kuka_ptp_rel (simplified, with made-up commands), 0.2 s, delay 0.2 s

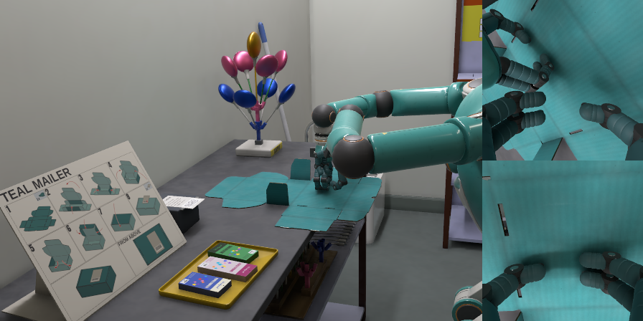R joints 104 43 -66 89 83 -94 -21, 537 -56 2, 0 -1 -100, 1 100 -1, 35, tips 0 -27 129, 12 26 130, -12 26 130. L joints 100 61 -62 122 71 -73 43, 505 50 65, 35 -32 -88, -65 59 -47, 35, tips 0 27 129, 12 -26 131, -12 -26 130. Torso joints 365. Base. Camera 140 1588 593, 37 -89 -28, -93 -37 -6

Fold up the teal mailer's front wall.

R: GRIP(36.4)
L: PTP_REL {A1 0.94, A2 -3.92, A3 -1.27, A4 4.30, A5 -2.56, A6 -7.90, A7 14.01}
L: GRIP(38.9)
